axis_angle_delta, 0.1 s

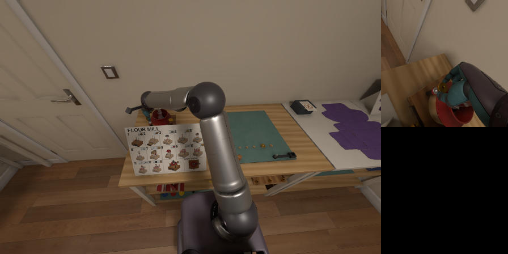R 604 373 182, -1 0 -100, 86 51 -1, 11, tips 15 29 124, 15 65 125, 6 45 63, -10 43 56, -22 42 51. Base. Camera 20 150 758, 65 -5 -76, -8 -100 0

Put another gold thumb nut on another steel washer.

position: 0.0 0.1 -0.6; rotation: 0.53 -0.73 0.43 0.4; gripper: 0.0; thumb: 0.1 1.2 -0.3; index: 0.2 -1.0 -0.2; middle: 0.0 0.0 0.0; ring: 0.0 0.0 0.0; little: 0.0 0.0 0.0
base: 0.0 0.0 0.0
